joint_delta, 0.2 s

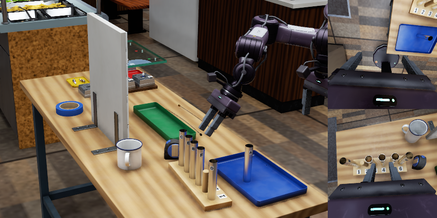R joints 100 41 -95 90 -70 -22 142, 659 -202 983, 58 -6 -81, -10 -100 0, 35. L joints 138 20 -119 88 -84 45 148, 499 115 1114, 0 0 -100, 0 -100 0, 110. Torso joints 675. Camera 1471 1113 1682, -42 -83 -38, -89 45 1

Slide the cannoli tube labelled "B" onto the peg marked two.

R485492494476523496481500 L499499499499500500499500
